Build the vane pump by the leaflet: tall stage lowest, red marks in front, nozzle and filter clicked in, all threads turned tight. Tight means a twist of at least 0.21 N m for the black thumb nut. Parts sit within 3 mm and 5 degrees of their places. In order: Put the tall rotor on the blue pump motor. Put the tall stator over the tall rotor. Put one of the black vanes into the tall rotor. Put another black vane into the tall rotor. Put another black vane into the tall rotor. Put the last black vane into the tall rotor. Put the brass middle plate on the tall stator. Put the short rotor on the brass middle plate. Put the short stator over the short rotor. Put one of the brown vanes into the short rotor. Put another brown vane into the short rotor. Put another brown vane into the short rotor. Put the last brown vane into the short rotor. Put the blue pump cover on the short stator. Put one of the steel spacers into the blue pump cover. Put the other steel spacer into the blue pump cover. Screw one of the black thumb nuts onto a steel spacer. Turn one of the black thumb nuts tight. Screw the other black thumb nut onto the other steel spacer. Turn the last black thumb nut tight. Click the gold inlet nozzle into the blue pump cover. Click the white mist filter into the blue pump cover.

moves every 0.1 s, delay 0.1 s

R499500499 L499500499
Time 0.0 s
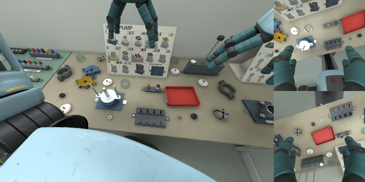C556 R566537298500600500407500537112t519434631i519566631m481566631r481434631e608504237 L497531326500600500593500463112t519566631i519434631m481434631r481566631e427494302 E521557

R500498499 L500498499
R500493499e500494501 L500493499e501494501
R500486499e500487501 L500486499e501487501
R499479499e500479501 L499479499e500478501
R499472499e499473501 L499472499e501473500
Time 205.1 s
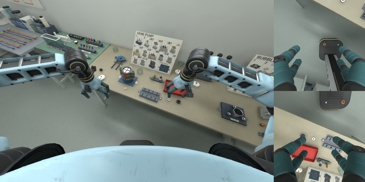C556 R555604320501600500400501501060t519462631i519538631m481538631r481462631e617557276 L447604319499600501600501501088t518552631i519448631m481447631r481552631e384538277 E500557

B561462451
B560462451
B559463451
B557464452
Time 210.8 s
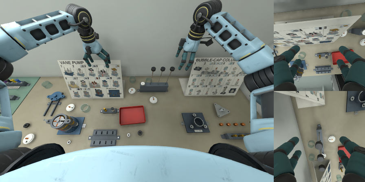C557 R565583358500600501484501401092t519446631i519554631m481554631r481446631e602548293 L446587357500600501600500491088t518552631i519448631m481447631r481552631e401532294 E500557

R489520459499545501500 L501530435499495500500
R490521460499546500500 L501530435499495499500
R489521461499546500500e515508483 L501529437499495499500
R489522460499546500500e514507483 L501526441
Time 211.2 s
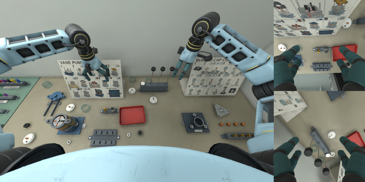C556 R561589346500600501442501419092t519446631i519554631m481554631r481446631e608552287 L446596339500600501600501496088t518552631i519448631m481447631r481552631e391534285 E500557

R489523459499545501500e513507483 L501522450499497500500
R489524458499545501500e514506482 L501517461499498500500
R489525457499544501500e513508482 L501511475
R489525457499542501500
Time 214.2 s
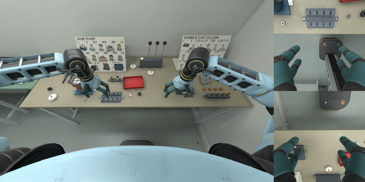C556 R554604320500600500400500500092t519446631i519554631m481554631r481446631e616557276 L447604320500600500600500500088t518552631i519448631m481447631r481552631e384538277 E500557

B431500500
B436500500
B440500501
B446500501
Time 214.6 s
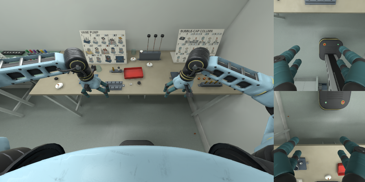C556 R554604320500600500400500500092t519446631i519554631m481554631r481446631e616557277 L446604320500600500600500500088t518552631i519448631m481447631r481552631e384538278 E500557

B452500500
B460500500
B467500500
B475500500
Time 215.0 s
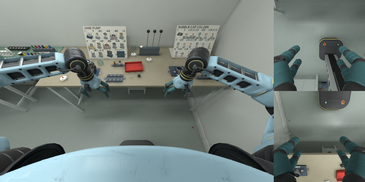C556 R554604320500600500400500500092t519446631i519554631m481554631r481446631e616557277 L447604320500600500600500500088t518552631i519448631m481447631r481552631e384538279 E500557

B484500500
B493500500
hold
hold
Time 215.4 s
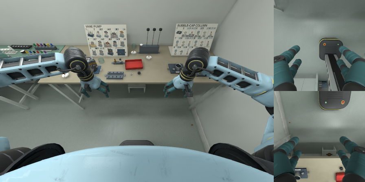C556 R554604320500600500400500500092t519446631i519554631m481554631r481446631e616557277 L447604321500600500600500500088t518552631i519448631m481447631r481552631e384538279 E500557

hold
hold
hold
hold
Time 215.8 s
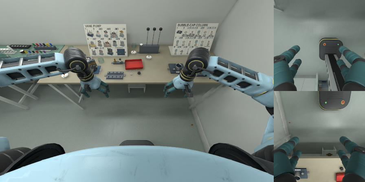C557 R554604319500600500400500500092t519446631i519554631m481554631r481446631e616557276 L447604320500600500600500500088t518552631i519448631m481447631r481552631e384538277 E500557

hold
hold
hold
R500502498 L500502498
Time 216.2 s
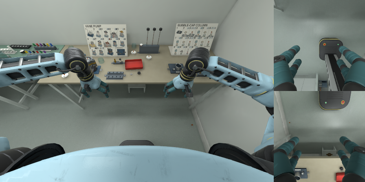C556 R554604320500600500400500500092t519446631i519554631m481554631r481446631e616557276 L447604320500600500600500500088t518552631i519448631m481447631r481552631e384538277 E500557

R500505498e500506500 L500505498e500506501
R500510498e500511501 L500510499e500511501
R500515499e499516501 L500515499e501516501
R500519500e499521501 L500519500e501520501
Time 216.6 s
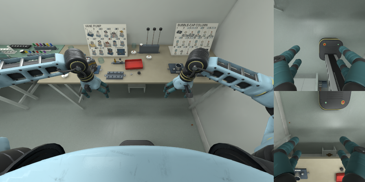C556 R554605320500600500400500500092t519446631i519554631m481554631r481446631e616557276 L447605320500600500600500500088t518552631i519448631m481447631r481552631e384539277 E500557

R500523500e499524501 L500523499e500523501
R500528499e500526500 L500528499e501526501
R500532499e500529500 L500532499e501529501
R500533499e500531500 L500533499e501531501
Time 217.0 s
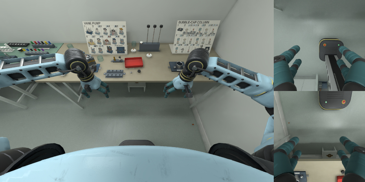C556 R554605320500600500400500500092t519446631i519554631m481554631r481446631e616558276 L447605320500600500600500500088t518552631i519448631m481447631r481552631e384539277 E500557

R500533499e500532500 L500532499e500532501
R500531499e500531500 L500530499e500530501
R500528499e500529501 L500527499e500529500
R500528499e500530501 L500529499e500529500
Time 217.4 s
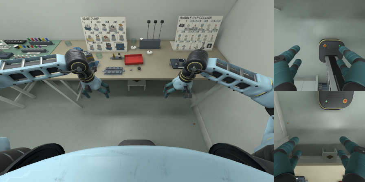C556 R554606320500600500400500500092t519446631i519554631m481554631r481446631e616558276 L447606320500600500600500500088t518552631i519448631m481447631r481552631e384539278 E500557

R500530499e500531501 L500531499e500531501
R500531499e500532500 L500532499e500532501
R500529499e500530501 L500529499e500530501
R500529499e500530501 L500528499e500530500
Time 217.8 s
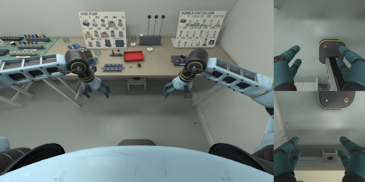C556 R554606320500600500400500500092t519446631i519554631m481554631r481446631e616557276 L447606320500600500600500500088t518552631i519448631m481447631r481552631e384539278 E500557

R500529499e500531501 L500529499e500530500
R500531499e500532501 L500531499e500532500
R500532499e499533500 L500532499e501533500
R500531499e499532500 L500531499e501531500
